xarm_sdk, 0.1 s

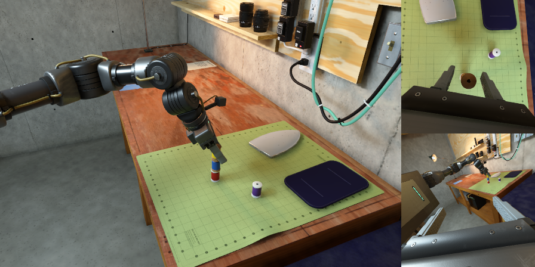R 487 -100 1161, -25 96 -10, 96 24 -11, 110. L 529 715 1006, 41 28 -87, 55 -83 0, 60. Camera 768 69 1489, -36 78 -52, 91 41 -2
right.set_servo_cartesian([487.4, -99.8, 1160.6, -134.1, -81.5, 58.4])
right.set_gripper_position(850)
left.set_servo_cartesian([528.8, 714.8, 1005.9, -179.7, -29.9, 33.3])
left.set_gripper_position(467)

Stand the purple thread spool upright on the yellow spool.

right.set_servo_cartesian([487.3, -99.9, 1160.7, -134.2, -81.5, 58.5])
left.set_servo_cartesian([528.9, 714.7, 1006.0, -179.7, -30.1, 33.3])
